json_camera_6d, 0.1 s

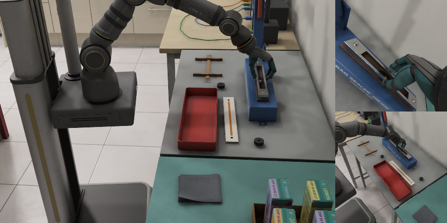R 310 -120 1407, 4 85 53, 99 3 -12, 25, tips 13 21 104, 18 58 105, 3 59 105. Base. Camera 729, -4 -85 -52
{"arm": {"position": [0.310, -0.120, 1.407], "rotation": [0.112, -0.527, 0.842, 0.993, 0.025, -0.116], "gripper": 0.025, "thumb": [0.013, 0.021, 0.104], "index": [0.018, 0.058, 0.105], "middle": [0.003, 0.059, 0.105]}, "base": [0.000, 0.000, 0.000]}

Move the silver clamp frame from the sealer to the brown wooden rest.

{"arm": {"position": [0.310, -0.121, 1.406], "rotation": [0.109, -0.527, 0.843, 0.993, 0.025, -0.113], "gripper": 0.010, "thumb": [0.015, 0.041, 0.098], "index": [0.017, 0.046, 0.101], "middle": [0.003, 0.051, 0.102]}, "base": [0.000, 0.000, 0.000]}
